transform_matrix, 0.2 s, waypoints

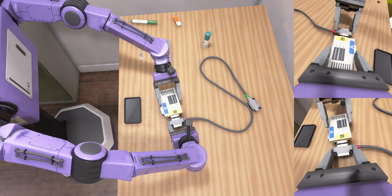R 626 -256 31, -2 76 -65, 100 2 0, 59. L 621 -143 43, 1 -77 -64, -100 -2 0, 74. Camera 507 -505 940, 2 40 -92, 97 -22 -7
right matrix: -0.014 1.000 -0.018 0.626 0.646 0.022 0.763 -0.256 0.763 -0.001 -0.647 0.031; gripper: 0.059
left matrix: 0.011 -1.000 0.013 0.621 -0.641 -0.017 -0.768 -0.143 0.768 0.000 -0.641 0.043; gripper: 0.074

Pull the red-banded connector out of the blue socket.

right matrix: -0.021 1.000 -0.023 0.626 0.648 0.031 0.761 -0.249 0.762 0.001 -0.648 0.031; gripper: 0.049
left matrix: 0.011 -1.000 0.013 0.621 -0.641 -0.017 -0.767 -0.144 0.767 0.001 -0.641 0.042; gripper: 0.064
